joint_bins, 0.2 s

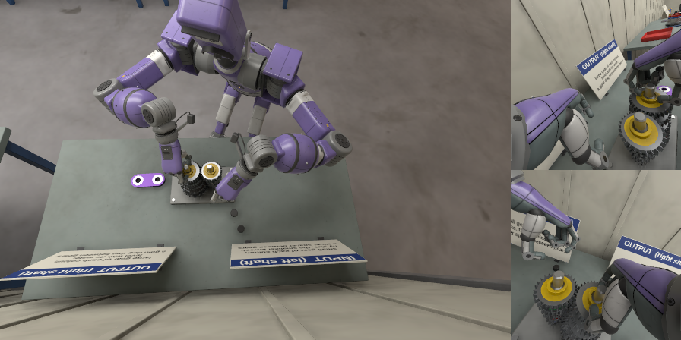R joints 119 28 -60 112 -113 89 -114, 516 23 173, -8 24 -97, 96 28 -1, 17, tips 17 24 107, 17 67 108, 6 45 63, -10 43 55. L joints 120 58 -58 114 83 -80 47, 528 154 183, -6 -25 -97, -97 23 0, 28, tips 16 -17 107, 16 -77 108, 6 -44 74, -10 -40 66. Torso joints 276. Base. Camera 711 290 944, -35 -8 -93, -36 93 6

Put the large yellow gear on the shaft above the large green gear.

128 128 128 128 128 128 128 5 127 120 131 126 136 133 128 128 128 128 128 128 128 128 128 128 128 128 128 77 128 128 128 128 128 128 128 128 128 128 128 128 128 128 128 128
